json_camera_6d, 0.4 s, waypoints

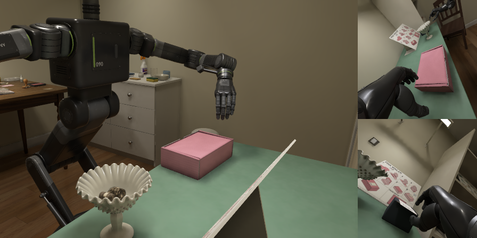R -319 204 454, 72 63 -27, 46 -74 -50, 17, tips 15 24 124, 16 69 125, 6 43 74, -10 40 67, -22 39 60. L 157 -19 1074, -4 98 18, 11 -18 98, 75, tips 15 -1 125, 21 -92 125, 4 -92 125, -12 -92 122, -28 -92 108. Base. Camera 1209, 3 -96 -29
{"right": {"position": [-0.319, 0.204, 0.454], "rotation": [0.518, -0.236, 0.822, 0.456, -0.738, -0.498], "gripper": 0.017, "thumb": [0.015, 0.024, 0.124], "index": [0.016, 0.069, 0.125], "middle": [0.006, 0.043, 0.074], "ring": [-0.010, 0.040, 0.067], "little": [-0.022, 0.039, 0.060]}, "left": {"position": [0.157, -0.019, 1.074], "rotation": [-0.993, -0.059, 0.103, 0.112, -0.176, 0.978], "gripper": 0.075, "thumb": [0.015, -0.001, 0.125], "index": [0.021, -0.092, 0.125], "middle": [0.004, -0.092, 0.125], "ring": [-0.012, -0.092, 0.122], "little": [-0.028, -0.092, 0.108]}, "base": [0.000, 0.000, 0.000]}

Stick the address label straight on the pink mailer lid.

{"right": {"position": [-0.307, 0.213, 0.450], "rotation": [0.519, -0.236, 0.821, 0.457, -0.735, -0.500], "gripper": 0.017, "thumb": [0.015, 0.024, 0.124], "index": [0.015, 0.070, 0.125], "middle": [0.006, 0.043, 0.074], "ring": [-0.010, 0.040, 0.066], "little": [-0.021, 0.039, 0.060]}, "left": {"position": [0.156, -0.019, 1.074], "rotation": [-0.993, -0.056, 0.099, 0.108, -0.177, 0.978], "gripper": 0.074, "thumb": [0.015, -0.002, 0.125], "index": [0.021, -0.092, 0.125], "middle": [0.004, -0.092, 0.125], "ring": [-0.012, -0.092, 0.122], "little": [-0.028, -0.093, 0.107]}, "base": [0.000, 0.000, 0.000]}
